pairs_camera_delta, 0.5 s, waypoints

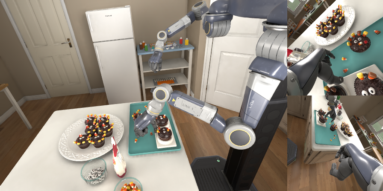R 97 -161 1076, 9 85 52, -53 48 -70, 9, tips 18 30 107, 18 64 108, 6 43 74, -10 41 66, -22 39 60. L 13 180 748, 23 82 52, 97 -26 -1, 49, tips 15 -3 124, 15 -90 126, 6 -43 74, -10 -41 66, -22 -39 60. Base. Camera 575, -10 -85 -52

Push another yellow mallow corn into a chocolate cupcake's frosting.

R: position x=+0 y=+0 z=+0 grip=+1 thumb thumb_x=+0 thumb_y=-1 thumb_z=+0 index index_x=+0 index_y=+0 index_z=+1 middle middle_x=+0 middle_y=+0 middle_z=+0 ring ring_x=+0 ring_y=+0 ring_z=+0 little little_x=+0 little_y=+0 little_z=+0 | L: position x=-9 y=-10 z=-9 rotation rx=-2.1 ry=+3.3 rz=+3.0 grip=-18 thumb thumb_x=+1 thumb_y=-13 thumb_z=-16 index index_x=+1 index_y=+13 index_z=-18 middle middle_x=+0 middle_y=+0 middle_z=+0 ring ring_x=+0 ring_y=+0 ring_z=+0 little little_x=+1 little_y=+0 little_z=-1 | base forward=+0 left=+0 turn_left=+0.0
